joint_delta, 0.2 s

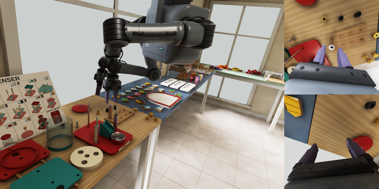R joints -32 1 14 134 14 -97 -1, 255 -368 98, 10 -13 -99, 42 90 -8, 94. L joints 86 -14 -112 99 -69 -8 -67, 262 -114 130, 0 0 -100, -100 0 0, 40. Torso joints 641. Base. Camera 632 794 550, -51 -79 -35, -86 50 12

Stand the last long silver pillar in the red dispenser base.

L486493483485509490493500 B500500500
